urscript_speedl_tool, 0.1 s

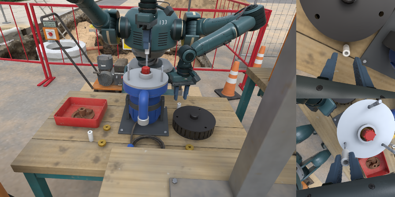R 2 220 750, 0 100 0, -30 0 -95, 16. L 163 461 751, -1 100 1, -98 -1 -21, 35. Base. Camera 1260, 1 53 85, 100 -3 0

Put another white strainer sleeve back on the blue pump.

speedl(in_tool([-0.002, -0.005, 0.022, 0.00, 0.00, 0.00]), a=5) # right
rq_move(255) # right
speedl(in_tool([0.000, 0.000, 0.000, 0.00, 0.00, 0.00]), a=5) # left
rq_move(175) # left
set_base([0.000, 0.000, 0.00])
